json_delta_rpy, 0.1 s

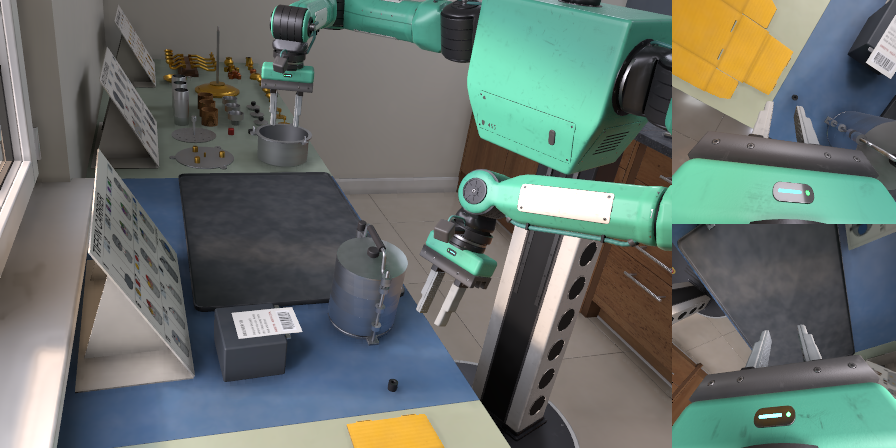R 435 -408 1077, 0 -1 -100, 83 -56 0, 40. L 511 172 947, 35 1 -94, 0 -100 -1, 32. Base. Camera 1168 691 1504, -57 -68 -46, -80 60 10

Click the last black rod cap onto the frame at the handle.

{"left": {"position": {"x": -0.6, "y": -7.0, "z": -16.3}, "rotation": {"roll": 0.0, "pitch": -1.0, "yaw": -0.2}}}
